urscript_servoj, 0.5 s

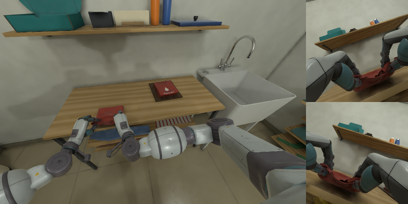R joints 75 30 -90 118 -42 -79 103, 670 86 69, 77 24 -60, 62 -6 78, 1, tips 21 43 154, 30 63 155, 6 65 155. L joints 61 68 -71 121 -57 -41 128, 682 215 68, 72 -34 -60, -62 5 -78, 0, tips 22 -43 154, 30 -65 155, 5 -63 154. Torso joints 433. Base. Camera 218 -23 592, 71 -20 -68, -27 -96 0
servoj([1.3102, 0.5283, -1.5659, 2.0577, -0.7386, -1.3756, 1.7915]) # right
rq_move(252) # right
set_thumb([0.021, 0.043, 0.154]) # right
set_index([0.030, 0.063, 0.155]) # right
set_middle([0.006, 0.065, 0.155]) # right
servoj([1.0644, 1.1840, -1.2407, 2.1162, -0.9941, -0.7201, 2.2310]) # left
rq_move(255) # left
set_thumb([0.022, -0.043, 0.154]) # left
set_index([0.030, -0.065, 0.155]) # left
set_middle([0.005, -0.063, 0.154]) # left
set_torso([0.433])
set_base([0.000, 0.000, 0.0000])

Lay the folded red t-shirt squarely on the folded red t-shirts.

servoj([1.4035, 0.5363, -1.4681, 2.1192, -0.4082, -1.3801, 1.6943]) # right
rq_move(255) # right
set_thumb([0.024, 0.076, 0.141]) # right
set_index([0.028, 0.042, 0.146]) # right
set_middle([0.007, 0.055, 0.150]) # right
servoj([1.2734, 1.2172, -1.2765, 2.1723, -0.4665, -0.6420, 1.9152]) # left
set_thumb([0.024, -0.076, 0.141]) # left
set_index([0.029, -0.044, 0.146]) # left
set_middle([0.007, -0.053, 0.149]) # left
